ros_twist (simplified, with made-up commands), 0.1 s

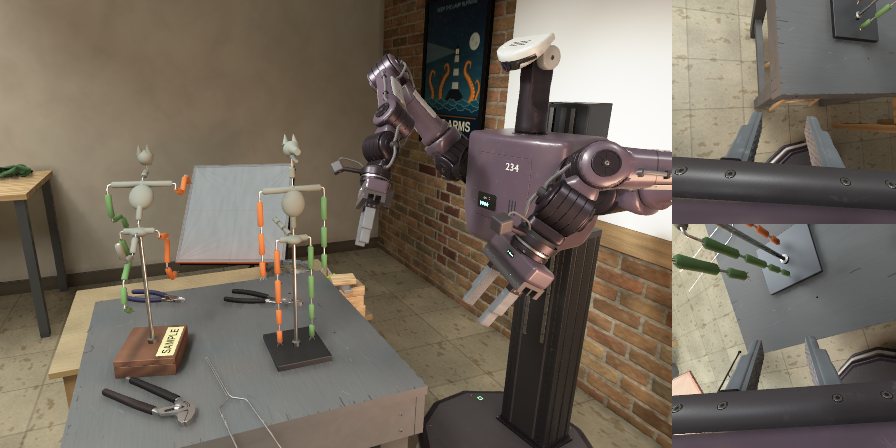R 502 -24 968, 39 29 -87, -34 -83 -44, 43. L 456 274 927, 41 -34 -85, -26 -93 25, 44. Base. Camera 1003 791 1281, -45 -85 -28, -88 47 0

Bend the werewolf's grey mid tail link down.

right_twist: {linear: {x: 0.092, y: -0.060, z: 0.028}, angular: {x: 0.64, y: -0.56, z: -0.66}}
right_gripper: {position: 0.021}
left_twist: {linear: {x: 0.128, y: -0.110, z: 0.083}, angular: {x: -0.56, y: -0.86, z: -0.31}}
left_gripper: {position: 0.021}
cmd_vel: {linear: {x: 0.000, y: 0.000}, angular: {z: 0.00}}
